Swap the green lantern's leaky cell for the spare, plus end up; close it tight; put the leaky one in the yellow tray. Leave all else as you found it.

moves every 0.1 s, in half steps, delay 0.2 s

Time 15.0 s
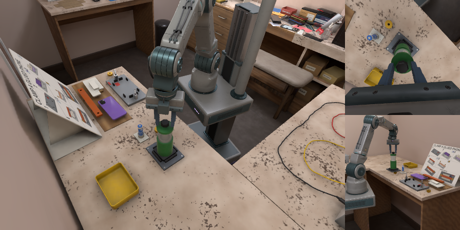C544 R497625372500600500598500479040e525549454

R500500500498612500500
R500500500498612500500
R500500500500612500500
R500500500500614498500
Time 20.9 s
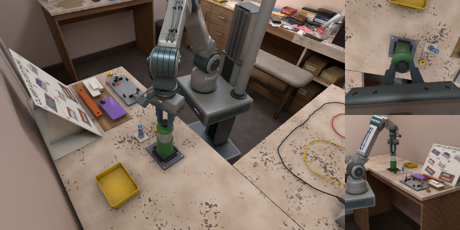C544 R497624372501600500421500562040e512552457

R502500500500610500500
R500500500500612500500
R500500500500612500500
R500500500498612500500
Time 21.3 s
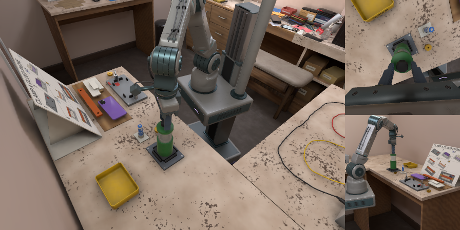C544 R497624372500600500479500598040e516550456

R500500500498612500500
R500500500500614500500
R500500500500614498500
R500500500500612500500
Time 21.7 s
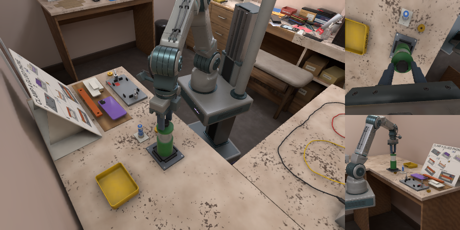C544 R497624372500600500555500583040e520549455

R500500502500612500500
R500500500500612500500
R500500500500614500500
R500500500500612500500
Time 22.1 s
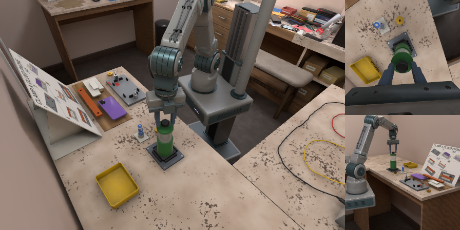C544 R497624372500600500598500519040e523549454

R500500502498612500500
R498500502498612500500
R500500500500614498500
R500500500500614498500
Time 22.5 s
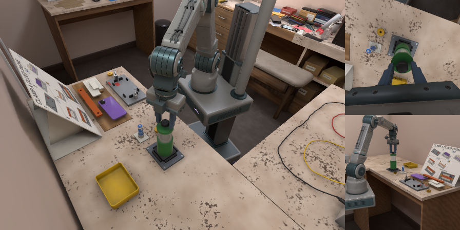C544 R497624372499600500582500443040e527549453

R500500500500612500500
R500500502500612500500
R500500500500612500500
R500502500500614500500
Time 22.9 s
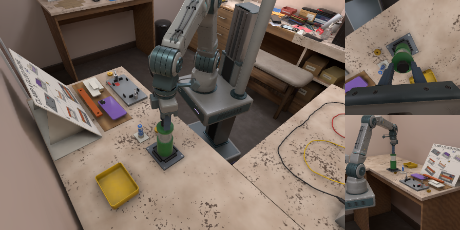C544 R497624372500600500517500401040e530549452

R500500500500614500500
R500500500498612500500
R500500500498612500500
R500500500500612500500
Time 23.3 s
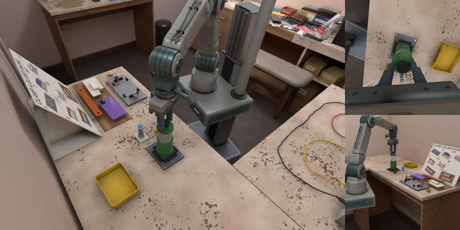C544 R497625372500600500441500419040e532549450

R500500500500612500500
R500500500500606500500
R500500502500570500500
hold
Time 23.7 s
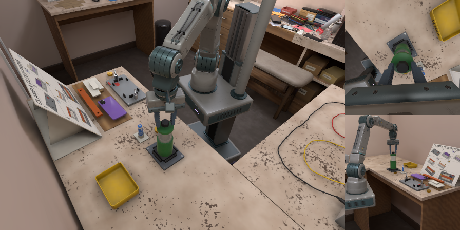C544 R497625371500600500401500485040e535549449

R500500500500504500500
hold
R500498500500496500460
R498500500500476500500
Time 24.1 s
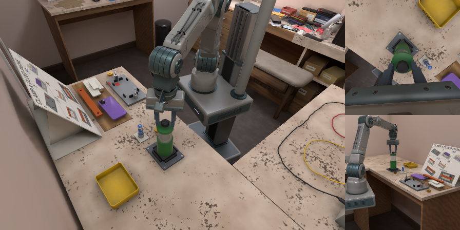C544 R497625372500600500400500506040e537549448

R498500500500452500500
R500500500500422500500
R500500500500400500500
R500500500500390502500
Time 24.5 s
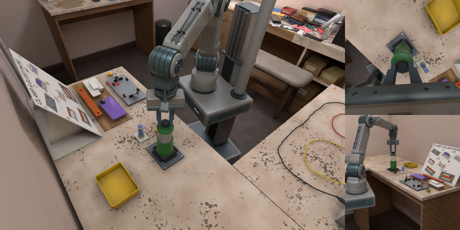C544 R497625372500600500401500484027e536549449

R500500500500388500500
R500500500500386500500
R500500500500386500500
R500500500500388500500
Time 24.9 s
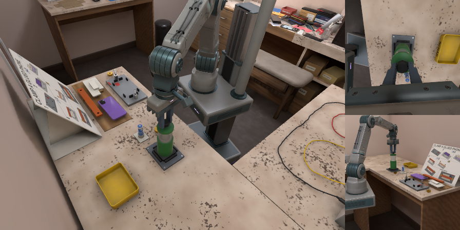C544 R497625372500600500441500420027e533549450

R500500500500388500500
R500500500500386500500
R502500500500386500500
R500500500500388500500
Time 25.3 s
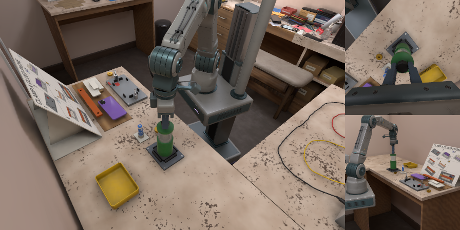C544 R497625372500600500516500401027e530549452

R500500500500388500500
R500500500500386500500e493500505
R500500502500386500500
R500500502500388500500
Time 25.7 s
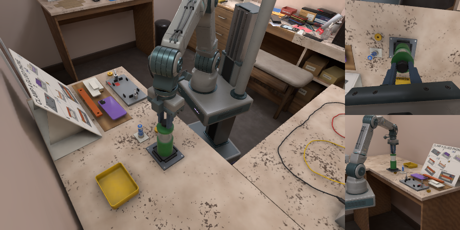C544 R497624371500600500582500442027e527549453

R500500502500388500500
R500500500502388500500
R500500500502386500500
R500500500500386500500
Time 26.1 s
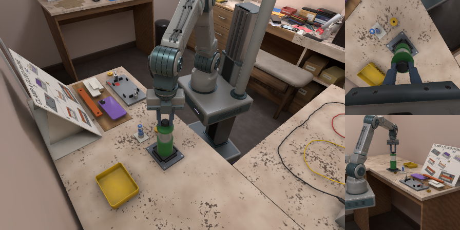C544 R497624372500600500598500518027e524549454

R500500502500386500500
R500500502500388500500
R500500500500388500500
R500500500500388500500
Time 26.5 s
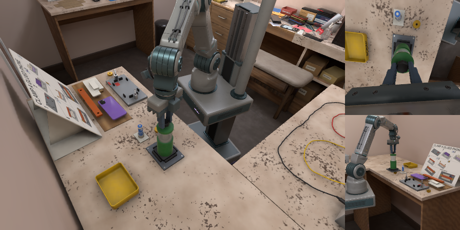C544 R497624372500600500556500583027e521549455

R500500500500386500500
R500500500500386500500
R500500500500388502500
R500500500500388502500
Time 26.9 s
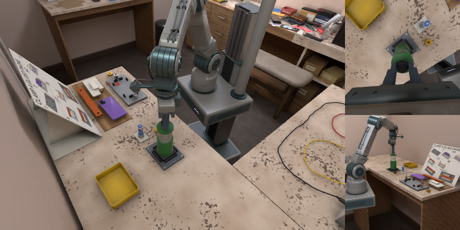C544 R497624372500600500480500598027e517550456

R500500500500394500500
R500500500500430500500
hold
hold
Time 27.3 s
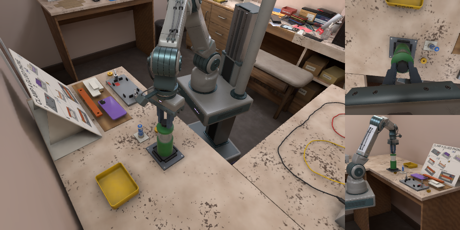C544 R497624372500600500418500558027e512551457

R500500500500500500500
hold
R500500502500504500513
R500500502500524500500
R500500500500548500500
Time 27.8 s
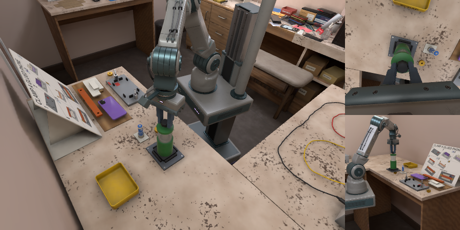C544 R497624372500600500416500554027e512552457

R500500500500578500500
R500500500500598500500
R500500500500610500500
R500500500500612500500
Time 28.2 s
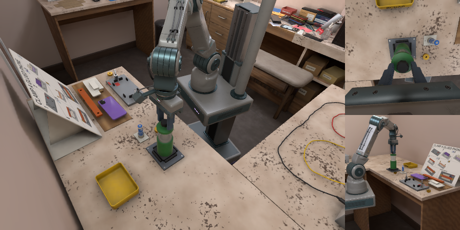C544 R497624372500600500443500582040e513551457

R500498500500614500500
R500498500500614500500
R500498500498612500500
R500500500500612500500
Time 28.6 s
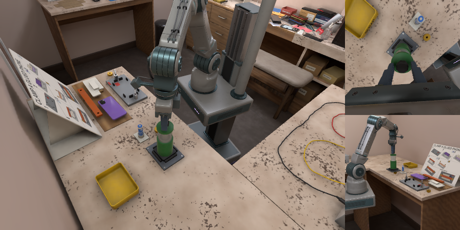C544 R497624372500600500519500598040e518550456

R500500502500612500500
R500500500500614500500
R500500500500614500500
R500500500500612500500
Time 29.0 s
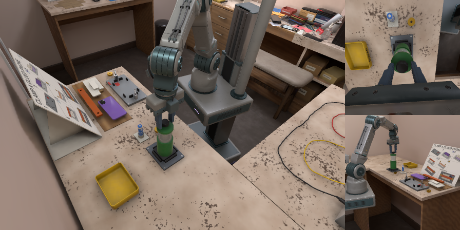C544 R497624372500600500583500555040e521549455

R500500500500612500500
R500498502500612500500
R500498500500612500500
R500500500498612500500
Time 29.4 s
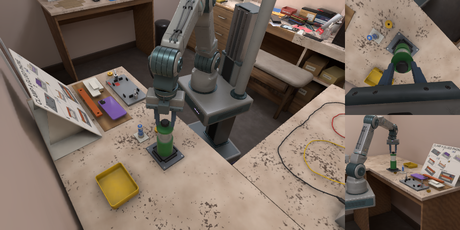C544 R497624372500600500598500479040e525549454

R500502500498614500500
R500500502500614500500
R500500500500612498500
R500500500500612498500
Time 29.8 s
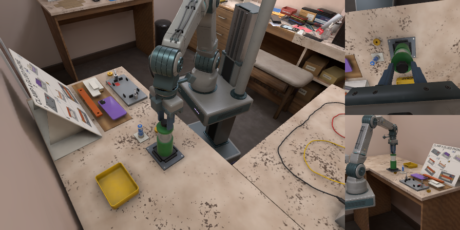C544 R497624372500600500553500415040e528549453

R498500500500612500500
R500500500500614500500
R500500500500614500500
R500498502498612500500
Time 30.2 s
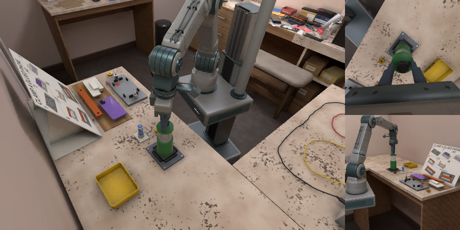C544 R497624372500600500478500403040e531549451

R500498500500612500500
R500500500500612500500
R500502500500614500500
R500500502500606500500
